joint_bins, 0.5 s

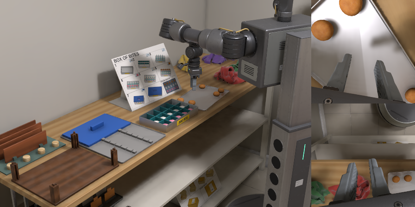R joints 139 42 -122 137 -67 26 142, 381 -279 317, 1 0 -100, -62 78 0, 20. L joints 92 22 -113 96 -68 0 54, 522 177 76, 0 0 -100, 94 -33 0, 37. Torso joints 761. Camera -1438 1388 991, 82 -41 -41, -45 -89 -1

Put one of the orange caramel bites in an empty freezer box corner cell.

128 128 128 128 128 128 128 46 120 59 122 11 126 167 89 87 128
